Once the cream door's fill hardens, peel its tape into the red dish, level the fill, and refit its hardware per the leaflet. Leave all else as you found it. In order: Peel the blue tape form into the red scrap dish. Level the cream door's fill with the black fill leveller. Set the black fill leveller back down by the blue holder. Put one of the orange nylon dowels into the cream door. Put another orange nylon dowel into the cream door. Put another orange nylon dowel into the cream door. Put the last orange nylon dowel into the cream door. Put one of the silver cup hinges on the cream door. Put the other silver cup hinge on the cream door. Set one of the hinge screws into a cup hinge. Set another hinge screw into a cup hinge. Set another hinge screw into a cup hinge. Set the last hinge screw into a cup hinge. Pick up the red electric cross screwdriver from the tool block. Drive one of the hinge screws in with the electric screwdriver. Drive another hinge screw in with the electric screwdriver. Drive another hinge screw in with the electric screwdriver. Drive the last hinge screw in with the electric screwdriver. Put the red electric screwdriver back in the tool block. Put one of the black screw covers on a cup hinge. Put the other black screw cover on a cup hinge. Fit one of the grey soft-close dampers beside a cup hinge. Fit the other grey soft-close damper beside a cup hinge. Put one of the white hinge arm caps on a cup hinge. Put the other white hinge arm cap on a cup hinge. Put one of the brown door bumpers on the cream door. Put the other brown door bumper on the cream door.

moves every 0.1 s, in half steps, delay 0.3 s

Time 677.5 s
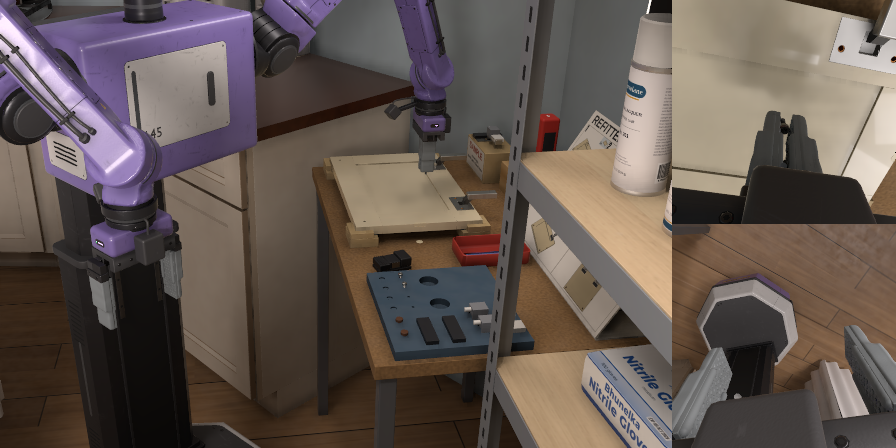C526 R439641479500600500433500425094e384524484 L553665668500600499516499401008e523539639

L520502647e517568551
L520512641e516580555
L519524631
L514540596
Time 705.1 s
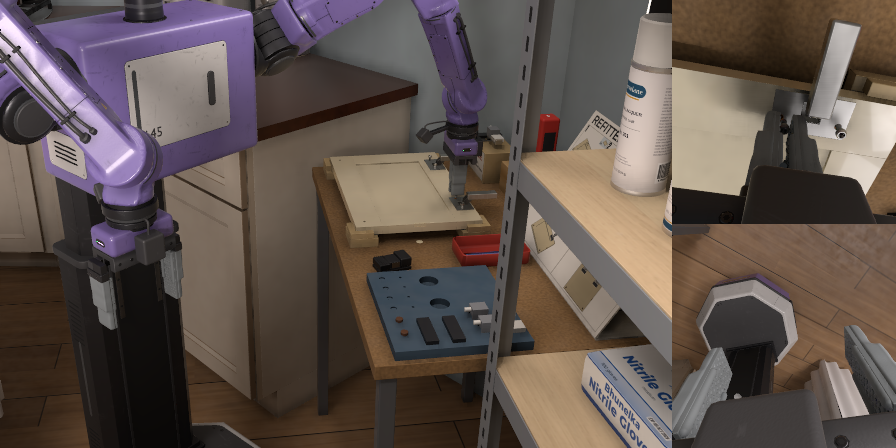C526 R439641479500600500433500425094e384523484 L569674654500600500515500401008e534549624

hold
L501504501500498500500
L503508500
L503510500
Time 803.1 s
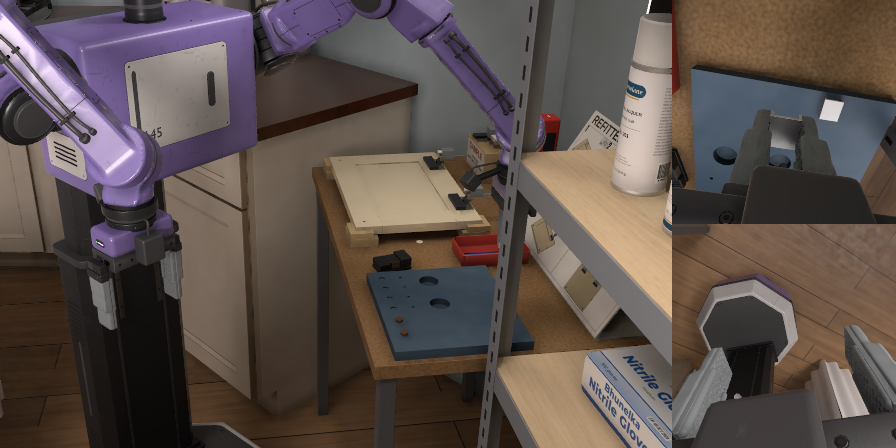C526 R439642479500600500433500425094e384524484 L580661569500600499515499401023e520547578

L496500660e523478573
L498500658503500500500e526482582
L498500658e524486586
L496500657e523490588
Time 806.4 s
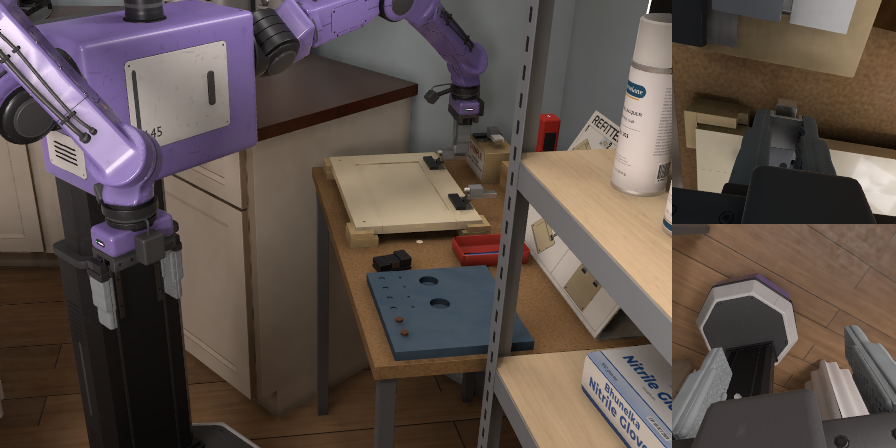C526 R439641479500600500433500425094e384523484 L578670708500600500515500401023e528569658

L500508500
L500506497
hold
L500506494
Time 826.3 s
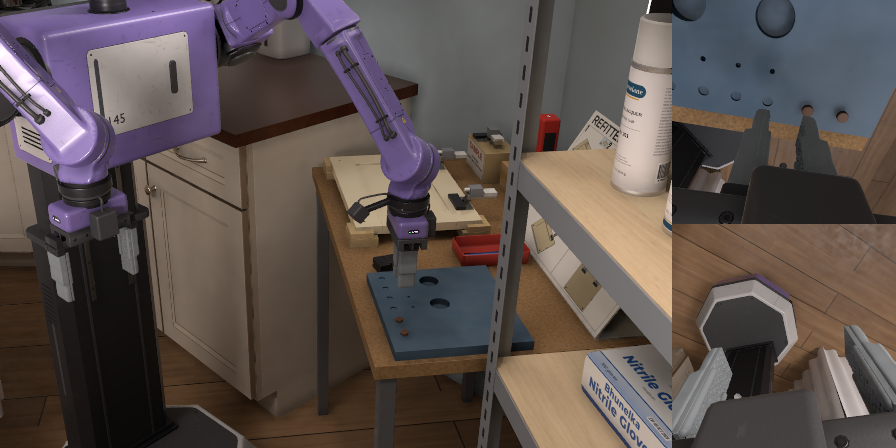C526 R420642495500600500433500425094e365523500 L532670542500600501515501401024e488554578

hold
hold
hold
L500518500
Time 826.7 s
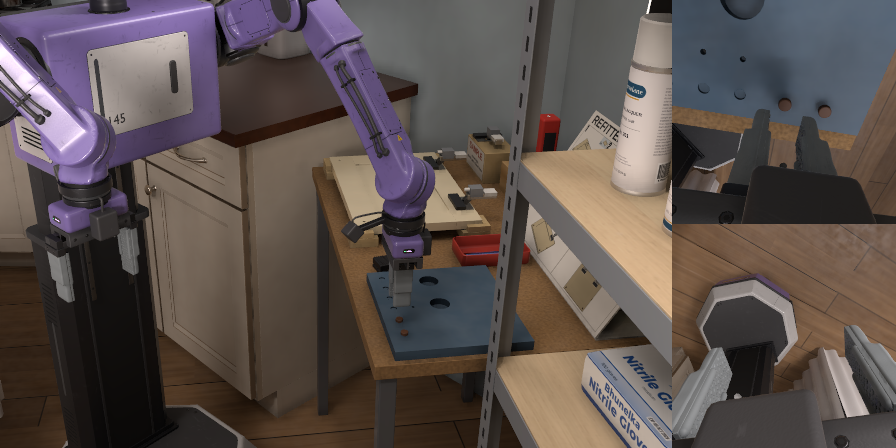C526 R420641495500600500433500425094e365523500 L531673538500600500515500401024e490556578

L500536500
L500552500
L500552500
L500542500
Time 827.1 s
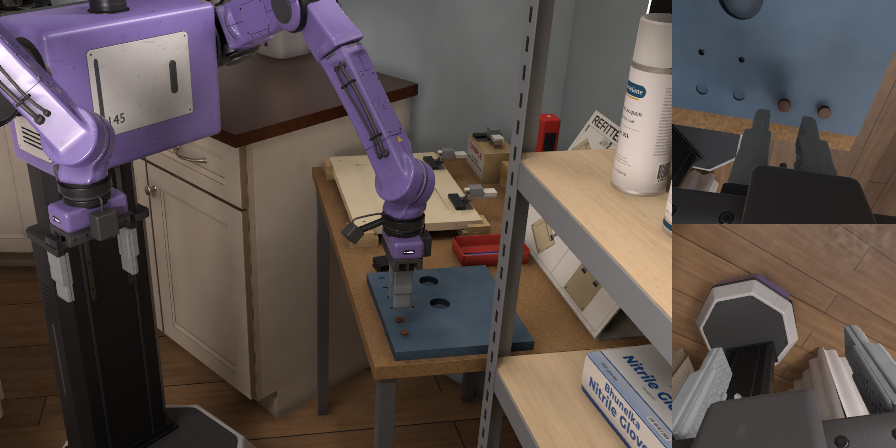C526 R420641495500600500433500425094e365523500 L530675538500600500515500401024e490558577

L500528500
hold
hold
hold
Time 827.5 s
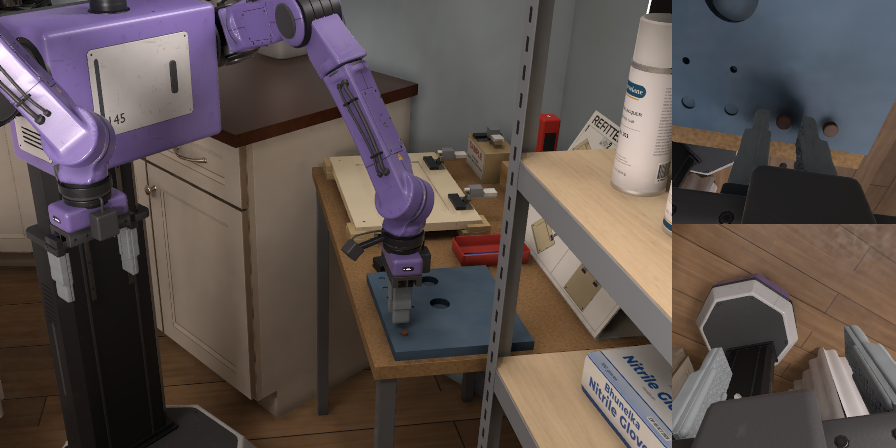C526 R420642495500600500433500425094e365523500 L531682538500600500515500401024e492563576

hold
L500500500500500500494
hold
L500500500500500500494
hold
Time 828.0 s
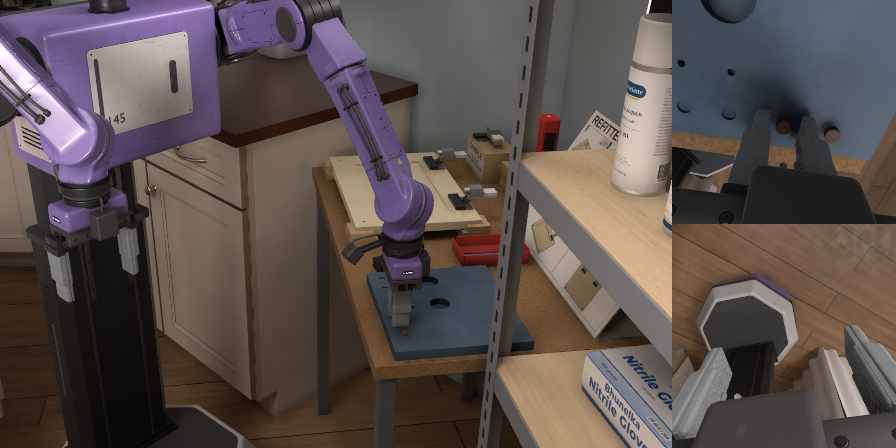C526 R420642495500600500433500425094e365523500 L531683538500600500515500401020e492564576

L500500500500500500496
hold
hold
hold
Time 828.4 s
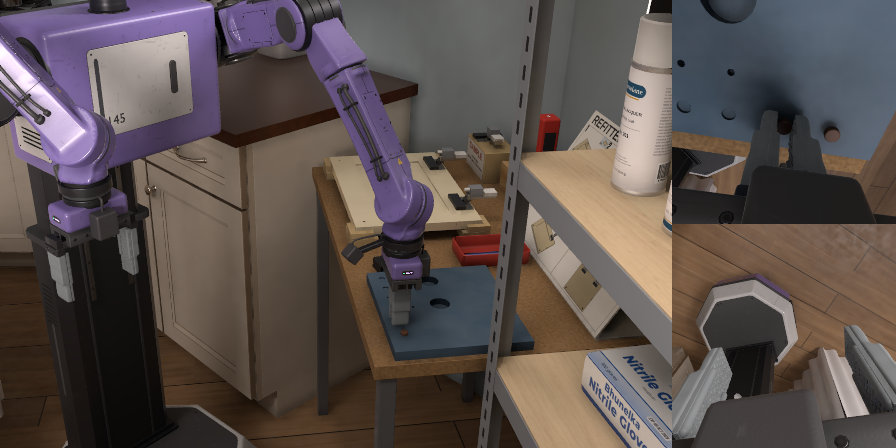C526 R420642495500600500433500425094e365523500 L531683538500600500515500401012e492564576

L500472503500500500497
L499446510500500500497
L496418535500500500497
L490410567500500500504
L485420600
L479438623
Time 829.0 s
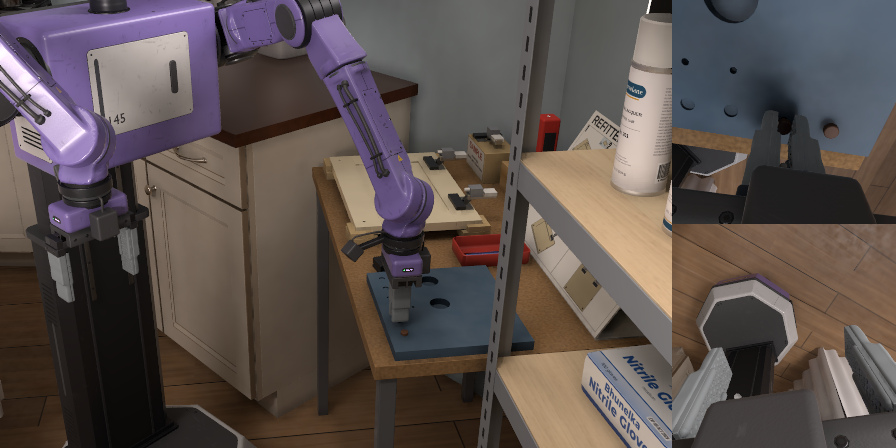C526 R420642495500600500433500425094e365523500 L531679539500600500515500401011e491558577

L478460639
L476476646
L476486649
L475494650
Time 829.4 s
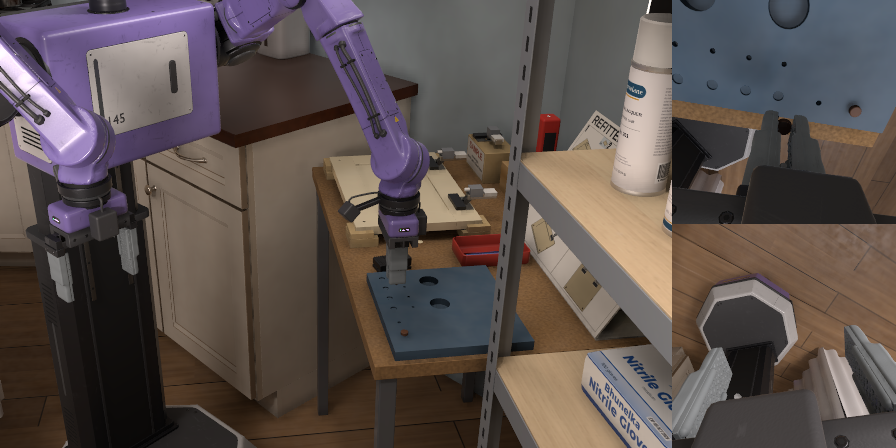C526 R420642495500600500433500425094e365523500 L529667553501600499515499401011e489543586

L475496650
L475500650
L475500650501500501500
L475500650
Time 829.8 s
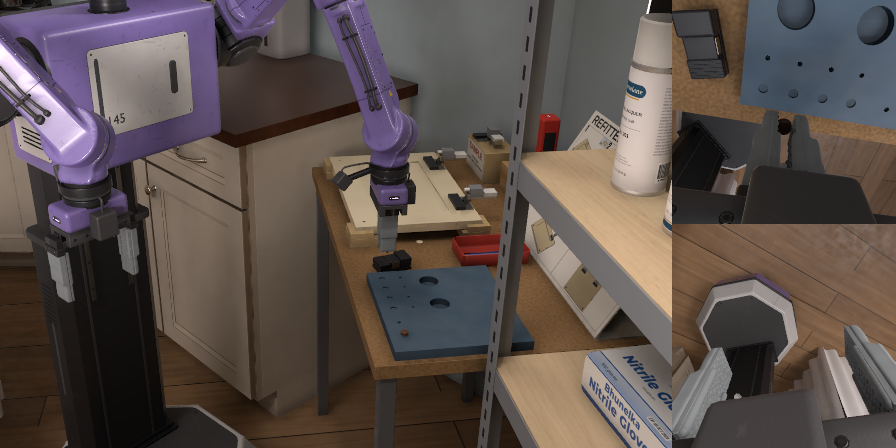C526 R420642495500600500433500425094e365523500 L525665575501600499515499401011e492535598

L476500649
L476502649
L475510644501498501500
L476522634
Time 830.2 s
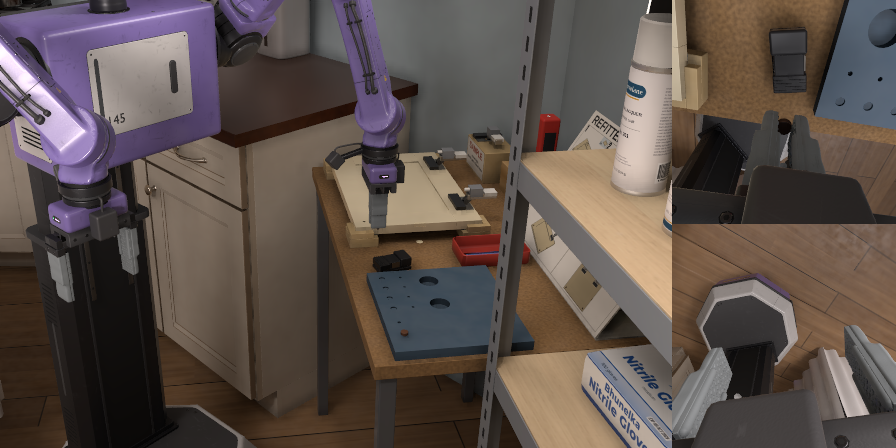C526 R420642495500600500433500425094e365523500 L522664598500600499515499401011e496530611

L483540599
L490552561
L494544528
L499528510
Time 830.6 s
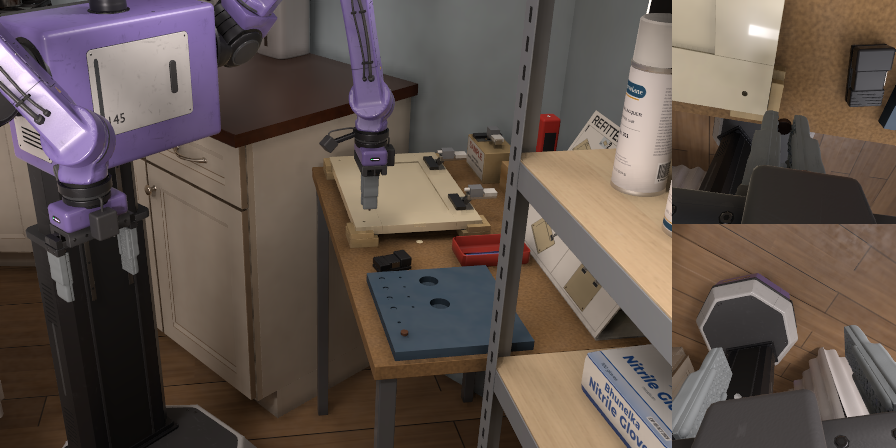C526 R420641495500600500433500425094e365523500 L519666619500600499516499401011e500530625

hold
hold
hold
hold
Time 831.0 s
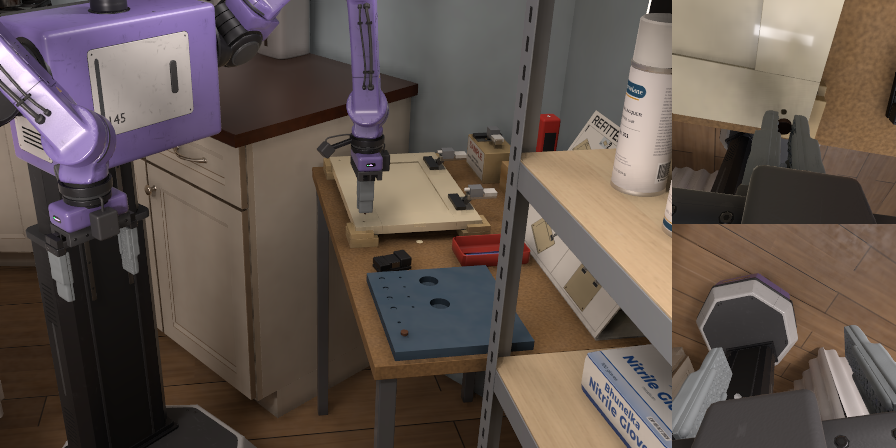C526 R420642495500600500433500425094e365523500 L518673625499600500516500401011e505535626

L500504500
L499508499500502500500
L499516499
L499522499
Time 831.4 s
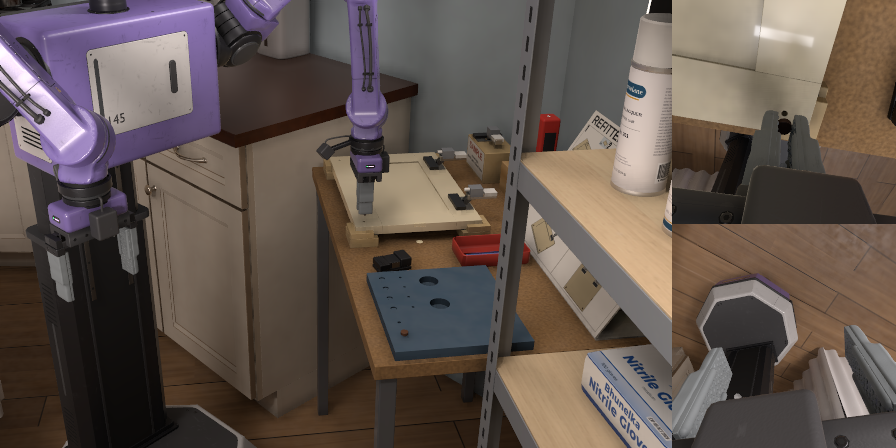C526 R420641495500600500433500425094e365523500 L518673625500600500516500401011e505535626

L500522500
L500520500
L500516500
L500512500
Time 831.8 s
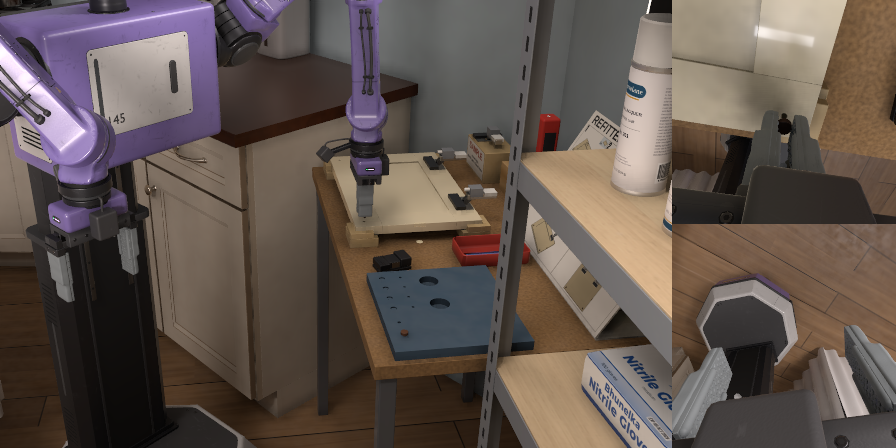C526 R420641495500600500433500425094e365523500 L518675625500600500515500401011e507537626

L500512500
L500512500
L500512500
L500514500
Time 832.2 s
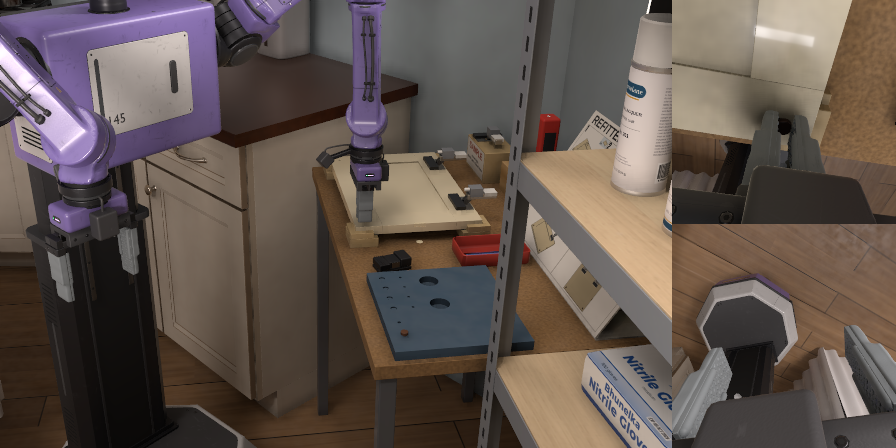C526 R420641495500600500433500425094e365523500 L517678625500600500515500401011e509539626

L500516500
hold
hold
hold
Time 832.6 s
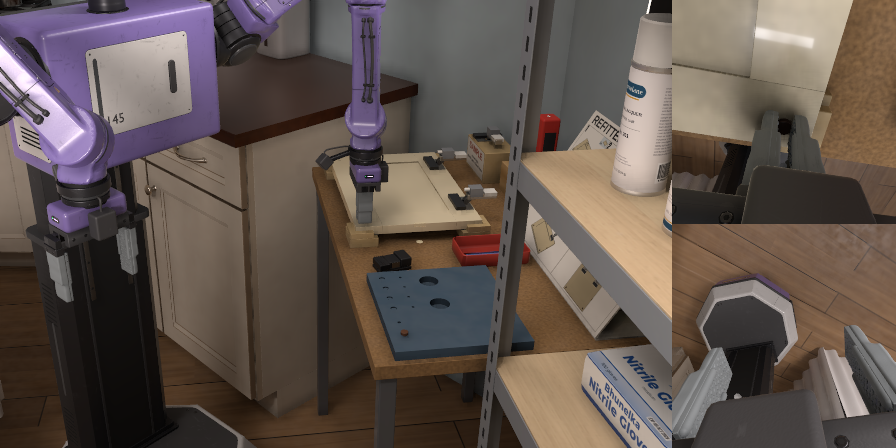C526 R420642495500600500433500425094e365523500 L517678625500600500515500401011e509540626

L500506500
L500500500
L500498500
L500498500500500500510
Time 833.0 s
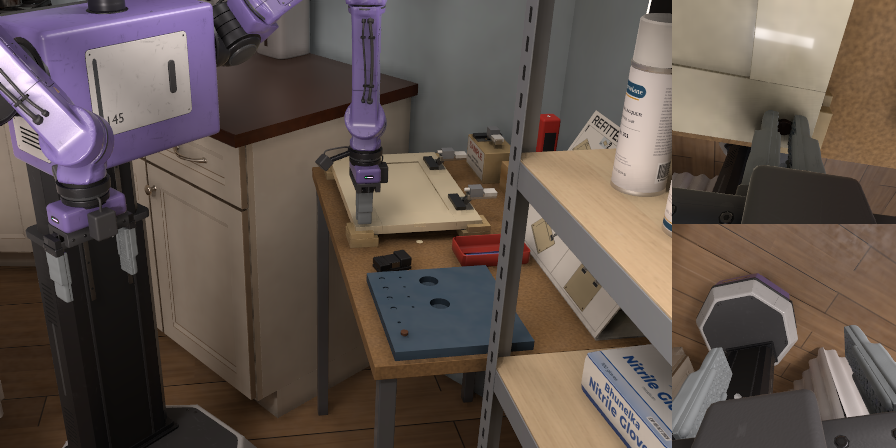C526 R420642495500600500433500425094e365523500 L517678625500600500515500401011e509540626

L500498500500500500508
hold
L500498500
hold
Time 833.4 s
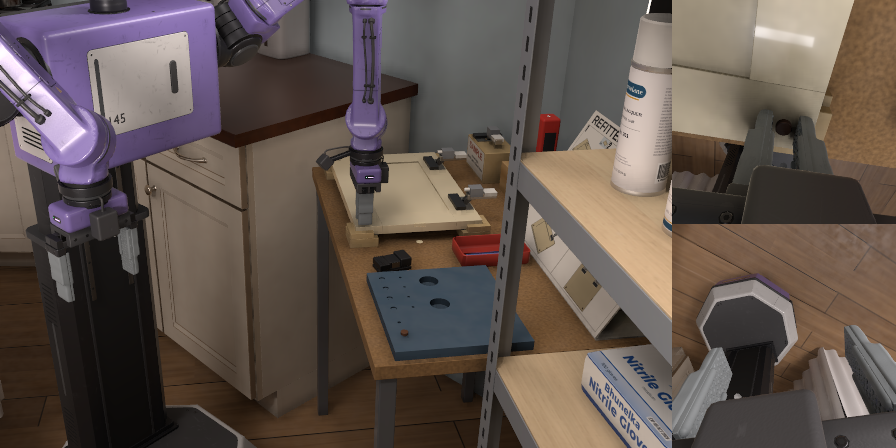C526 R420641495500600500433500425094e365523500 L518678625500600500515500401019e509540626

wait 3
L500472494
L501448484
L508434449
L514440412
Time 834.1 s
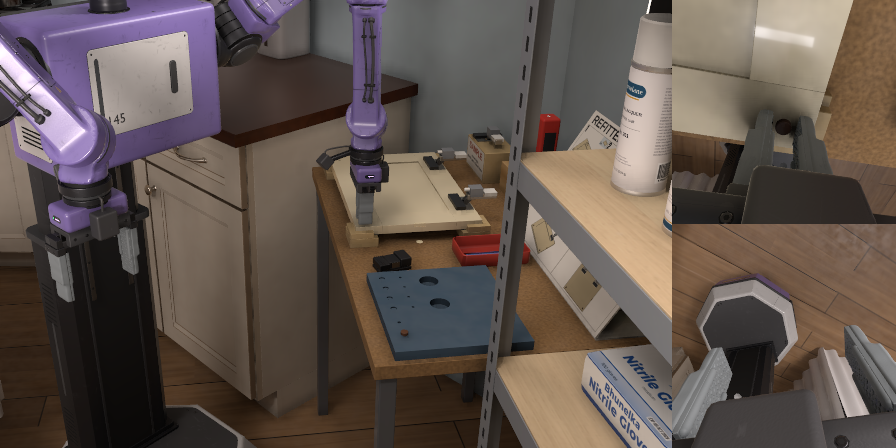C526 R420641495500600500433500425094e365523500 L518678625500600500515500401019e508539626

L518460377
L524478357
L524492349
L522498344499500501503
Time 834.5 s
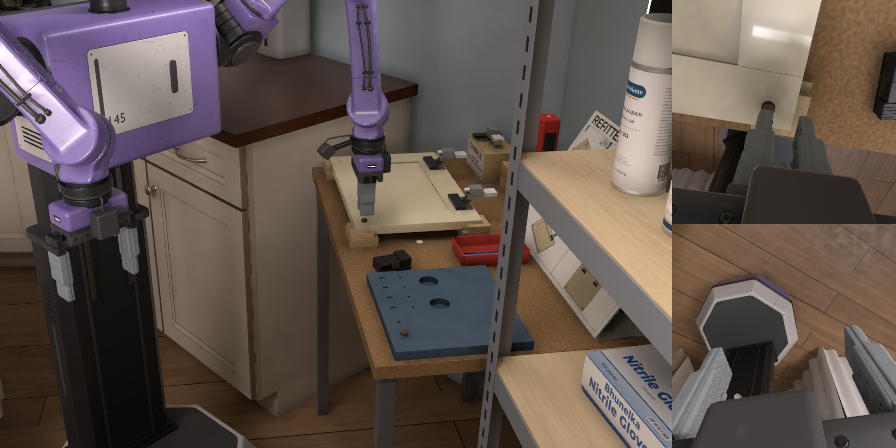C526 R420641496500600500433500425094e365523500 L519669617500600500515500401019e500532619

L522500344
L521500343
L522500344
L522500344
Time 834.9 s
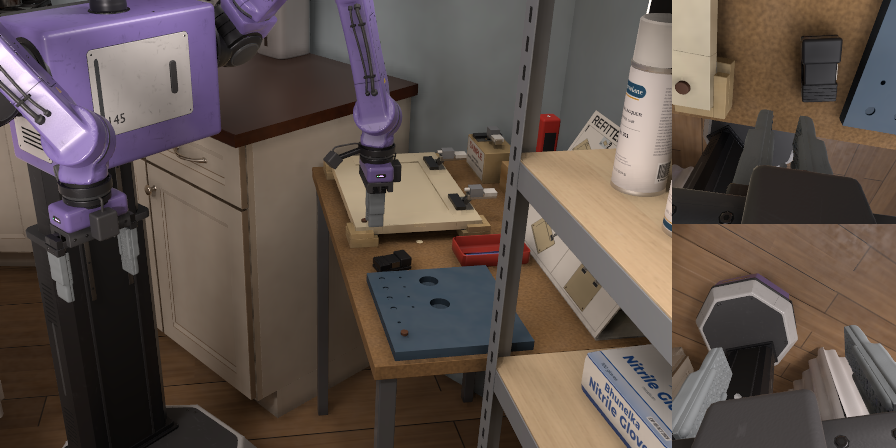C526 R420642495500600500433500425094e365523500 L523667594500600501515501401022e495534603

L522500344
L522500344
L522500344
L522502344
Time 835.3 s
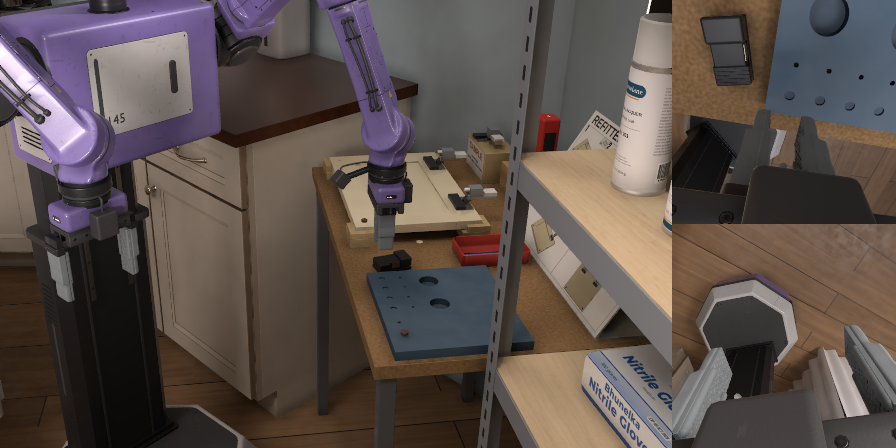C526 R420641495500600500433500425094e365523500 L526667571499600501515501401022e491540591

L522506347
L521516357e510584456
L517530384499500499500e515584467
L512540419
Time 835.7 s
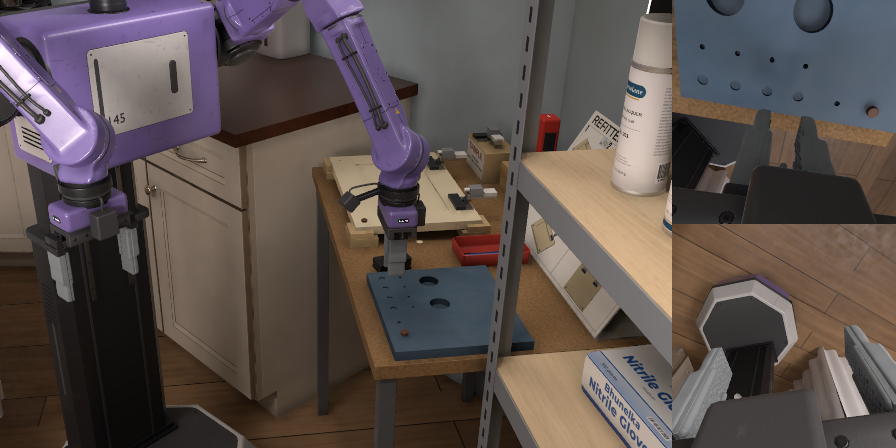C526 R420641495500600500433500425094e365523500 L530667547499600500515501401022e489549581

L508536455
hold
hold
hold
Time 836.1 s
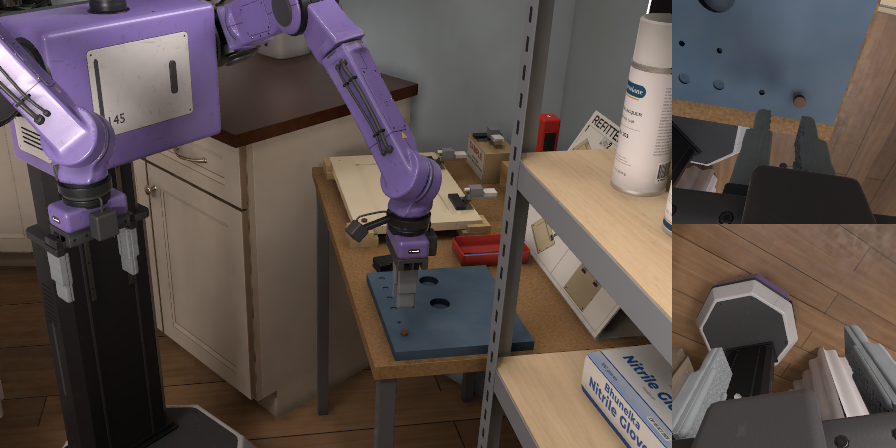C526 R420642495500600500433500425094e365524500 L532672530499600501515501401022e491562576

hold
hold
hold
hold
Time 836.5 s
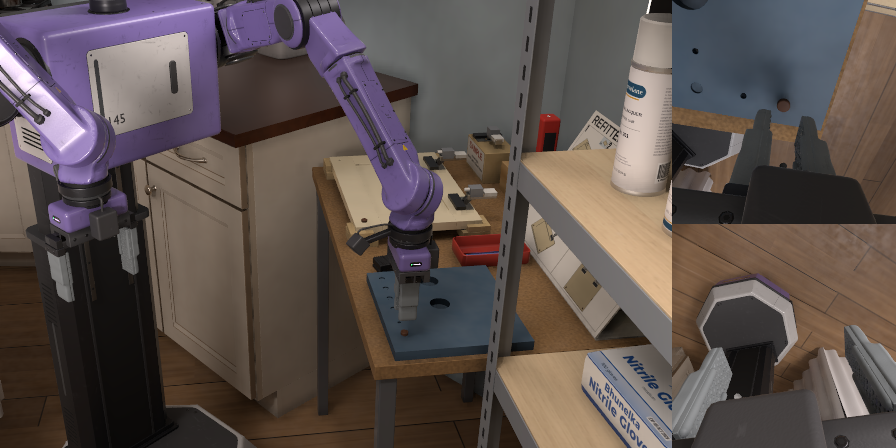C526 R420642495500600500433500425094e365524500 L532674528500600500515500401022e491563576

L501498501
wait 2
L501518501
L501538501
L500552500
L500552500
L500540500
